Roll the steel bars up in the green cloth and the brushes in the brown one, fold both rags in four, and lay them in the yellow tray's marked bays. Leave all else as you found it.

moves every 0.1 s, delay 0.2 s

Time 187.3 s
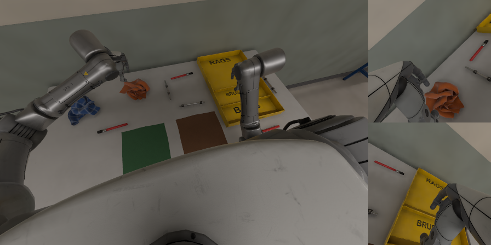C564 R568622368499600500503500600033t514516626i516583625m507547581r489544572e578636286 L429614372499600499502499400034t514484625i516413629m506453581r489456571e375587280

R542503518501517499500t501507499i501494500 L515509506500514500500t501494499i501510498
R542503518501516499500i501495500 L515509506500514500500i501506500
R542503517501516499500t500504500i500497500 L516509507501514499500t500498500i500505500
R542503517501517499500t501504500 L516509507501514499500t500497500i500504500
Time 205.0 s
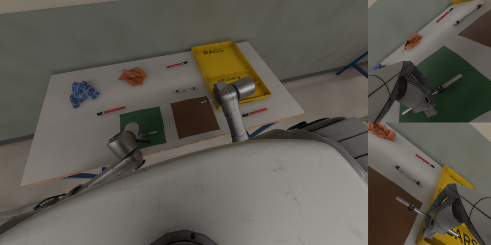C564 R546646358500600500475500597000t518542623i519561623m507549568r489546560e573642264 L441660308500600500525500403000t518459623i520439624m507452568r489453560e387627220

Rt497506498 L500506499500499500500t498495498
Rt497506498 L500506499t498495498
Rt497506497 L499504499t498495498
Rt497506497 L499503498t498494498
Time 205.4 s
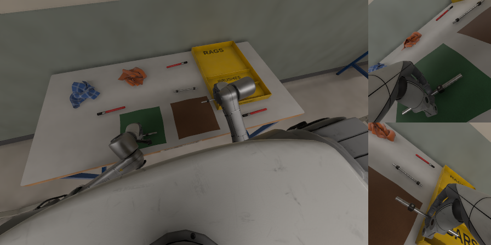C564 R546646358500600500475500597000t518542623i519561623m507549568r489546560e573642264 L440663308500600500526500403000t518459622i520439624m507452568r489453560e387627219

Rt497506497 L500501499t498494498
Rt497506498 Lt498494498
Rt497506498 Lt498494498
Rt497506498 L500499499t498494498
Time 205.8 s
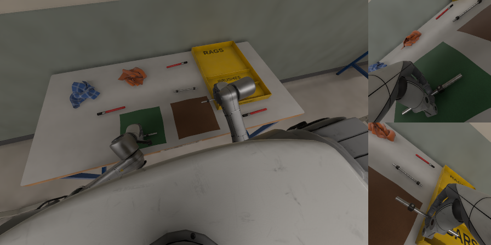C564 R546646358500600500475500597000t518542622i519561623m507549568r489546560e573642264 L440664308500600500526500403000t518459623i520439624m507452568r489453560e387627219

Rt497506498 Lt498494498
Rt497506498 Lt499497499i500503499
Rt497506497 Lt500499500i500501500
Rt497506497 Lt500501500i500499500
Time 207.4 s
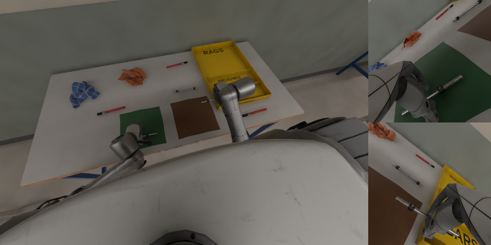C564 R546646358500600500475500597000t518542622i519561623m507549568r489546560e573642264 L440664307500600500526500403014t516470622i518428623m507453579r489457570e387627219

Rt497506498
Rt497506498
R498498499t497506498e503500502 L500498499t500502500i500498500
R495499497t497506497e505499502 L500496499
R491499495t497506497e503499501 L500492499
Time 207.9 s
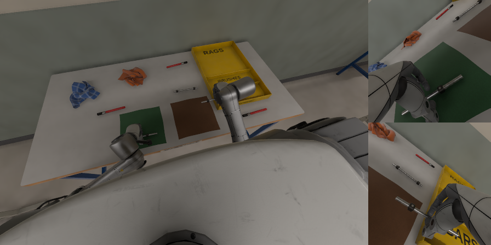C564 R545646358500600500475500597000t518542623i519561623m507549568r489546560e574642264 L440664307500600500526500403014t516471622i518428623m507453580r489457571e387627219

R486499493t497506497e501500500 L500488499
R482499491500500500500t497506498e500500500 L500485499e497498507
R479500490t497506498e494501498 L500483500e497498508
R477500489t497506498e492501498 L498483501500499500500e497497508
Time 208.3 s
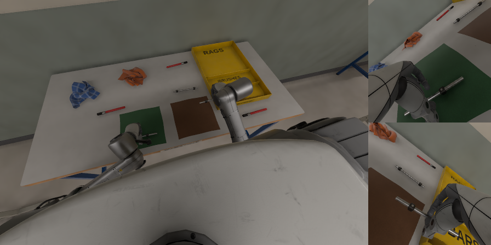C564 R541645356500600500475500597000t518542622i519561623m507549568r489546560e575642264 L440661307500600500526500403016t516472622i518426623m507453580r489457571e386627220

R475500489t497506498e498500501 L495484503
R473500487t497506498e499500502 L489487506
R469500485t497506498e500500505 L483490510
R465500483500501500500t497506497e497501506 L477492513500499500500
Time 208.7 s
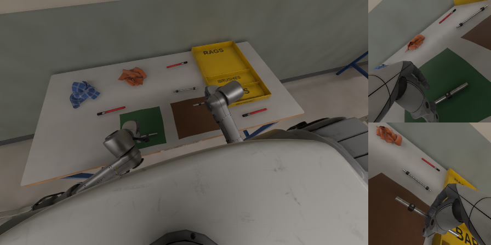C564 R531646352500600500476500597000t518542623i519561623m507549568r489546560e573642264 L439654309500600500526500404016t516472622i518426623m507453580r489457571e384625223

R464500483t497506497e490502504 L474494515
R463501482t497506497e490501507 L473494516500499500500
R463501482499500501500t497506498e491500509 L473494516501498500500
R463501482t497506498e493500514 L474494517
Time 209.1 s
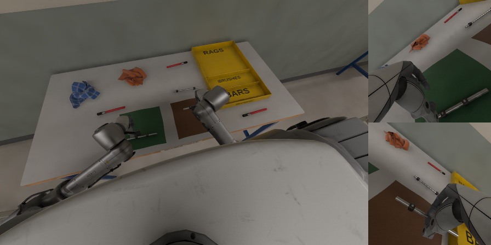C564 R516646345501600501477499597000t518542622i519561623m507549568r489546560e570642265 L429651314500600500527500404016t516472622i518426623m507453580r489457571e378620225

R463500482499501501500t497506498e489500514 L473495516
R464500483t497506498e488499517 L473495516500499500500
R464500483t497506498e483500514 L473494516500498500500
R464501483500500500500t497506498e476502507 L474494516
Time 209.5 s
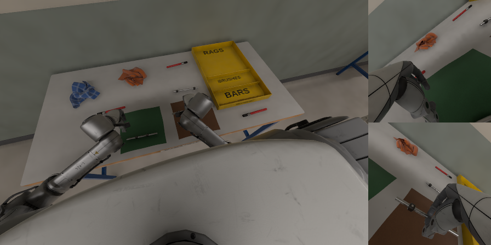C564 R500647338500600500478500598000t518542622i519561623m507549568r489546560e566642271 L417650322500600500529500404016t516472622i518426623m507453580r489457571e372615227

R463501482t497506497e470502500 L474495516
R464501482t497506497e470501497 L476496516501499501500
R466501483500501501500t497506497e471500497 L478497515
R467502484t497506498e473500497 L482499515
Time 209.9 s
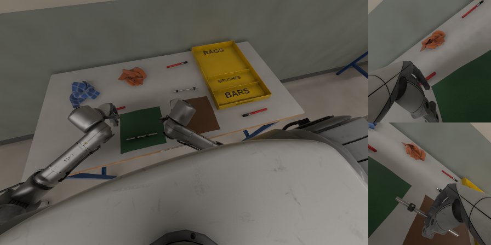C564 R485648330500600500478500598000t518542622i519561623m507549568r489546560e555643272 L406648329501600500531500405016t516472622i518426623m507453580r489457571e368610229

R468502485t497506498 L485501515500499500500
R469502485t497506498 L487503514
R469503485t497506498e477497499 L488504514
R469503485t497506498e482496512 L489504514
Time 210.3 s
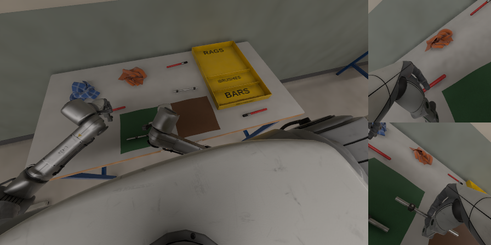C564 R471649324500600500479500598000t518542622i519561623m507549568r489546560e544642270 L398648335501600500532499405016t516472622i518426623m507453580r489457571e367608232

R469503485t497506498e485494523 L489504513
R470503486t497506497e485492527 L489504514
R470502486t497506497e483490528 L489503514
R470503485499499501500t497506497e482489527 L489504513
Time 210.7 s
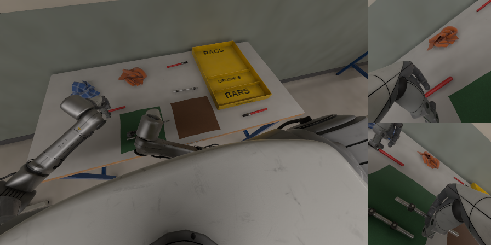C564 R457651318500600501479499598000t518542623i519561623m507549568r489546560e538640277 L393650341500600500532499405016t516472622i518426623m507453580r489457571e367607236

R472504486t497506498e481489526 L490504512
R477505488t497506498e484489524 L491505511
R483507491t497506498e488490521 L494508508
R490507494t497506498e493492516 L497508504
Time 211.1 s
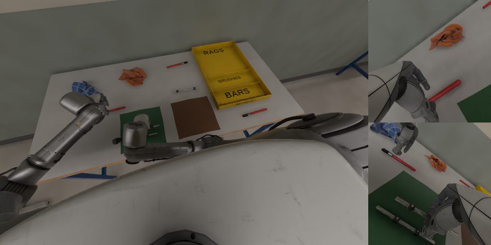C564 R445653312500600500479500598000t518542622i519561623m507549568r489546560e531636288 L388653347500600500532500405016t516472622i518426623m507453580r489457571e368606239

R496507497t497506498e498495512 L499507501
R500504499t497506497e500496509 L500505500
Rt497506497
R501499499t497506497
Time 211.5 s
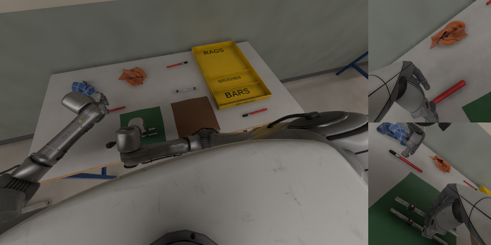C564 R441656310500600500479500598000t518542623i519561623m507549568r489546560e529634293 L386656349500600500532500405016t516472622i518426623m507453580r489457571e369607240

Rt497506498
Rt497506498
Rt497506498
Rt497506498
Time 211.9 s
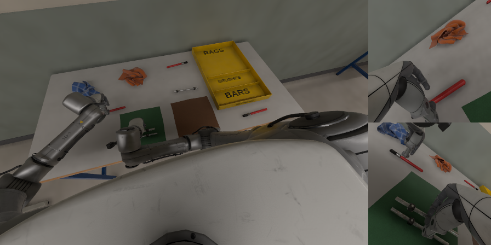C564 R440657310500600500479500598000t518542622i519561623m507549568r489546560e530634293 L386657349500600500532500405016t516472622i518426623m507453580r489457571e369607240

R502499500t497506498 L502498499
Rt497506498 L503498499
Rt497506497
Rt497506497
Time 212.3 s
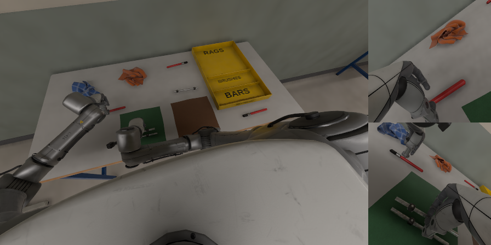C564 R441657310500600500479500598000t518542623i519561623m507549568r489546560e530634293 L387657349500600500532500405016t516472622i518426623m507453580r489457571e369607240

Rt497506497
Rt497506498
R501500499500501500500t497506498e498498504 L501501500
R501501499t497506498e498497507 L501503500
